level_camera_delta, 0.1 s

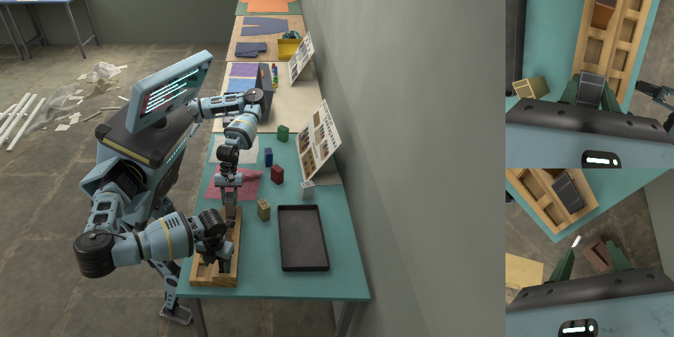R -135 969 660, -2 100 1, 93 2 -36, 60. L -114 1022 1003, 0 92 -39, -100 1 3, 37. Base. Camera 1975, -1 64 77, 100 2 0

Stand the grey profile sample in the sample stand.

R500500500 L500502500500500500490 B500500500
